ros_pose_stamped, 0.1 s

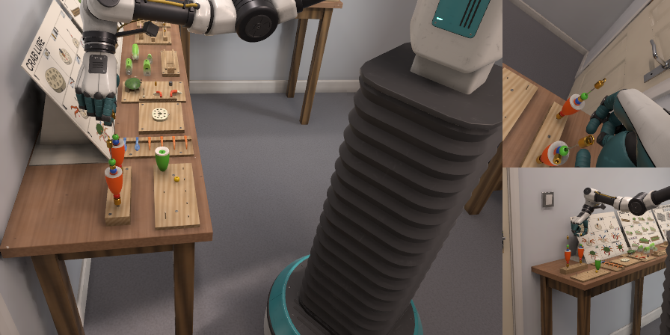R 570 -456 183, 0 0 -100, 64 76 0, 10, tips 17 29 107, 18 65 108, 7 44 74, -10 40 66, -21 39 60. Base. Camera 949 247 691, -61 -49 -62, -69 72 10
pose: {position: {x: 0.5702, y: -0.4564, z: 0.1832}, orientation: {x: -0.343, y: -0.939, z: -0.001, w: 0.000}}
gripper: {position: 0.0100}
thumb: {thumb_x: 0.0172, thumb_y: 0.0291, thumb_z: 0.1067}
index: {index_x: 0.0177, index_y: 0.0647, index_z: 0.1075}
middle: {middle_x: 0.0066, middle_y: 0.0436, middle_z: 0.0742}
ring: {ring_x: -0.0101, ring_y: 0.0403, ring_z: 0.0661}
little: {little_x: -0.0211, little_y: 0.0390, little_z: 0.0596}
base: {forward: 0.0000, left: 0.0000, turn_left: 0.000}

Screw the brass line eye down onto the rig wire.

pose: {position: {x: 0.5696, y: -0.4555, z: 0.1827}, orientation: {x: -0.343, y: -0.939, z: 0.000, w: 0.001}}
index: {index_x: 0.0177, index_y: 0.0644, index_z: 0.1074}
middle: {middle_x: 0.0066, middle_y: 0.0438, middle_z: 0.0735}
ring: {ring_x: -0.0103, ring_y: 0.0406, ring_z: 0.0654}
little: {little_x: -0.0209, little_y: 0.0389, little_z: 0.0596}
base: {forward: 0.0002, left: 0.0001, turn_left: 0.000}
